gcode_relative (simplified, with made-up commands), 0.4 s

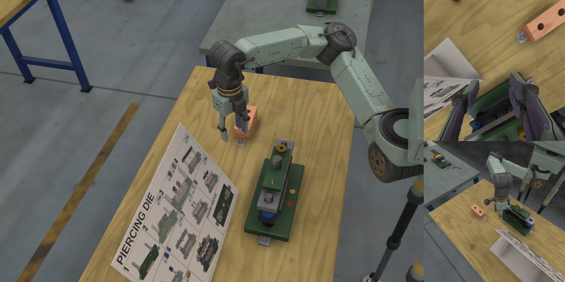R 657 -15 192, -1 0 -100, -58 -81 0, 50. Base. Camera 392 777 1048, 27 -63 -73, -95 -30 -8

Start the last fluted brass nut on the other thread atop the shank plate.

G91 G1 X85.4 Y-9.7 Z-46.7 A-0.1 B0.1 C33.2 S50.4
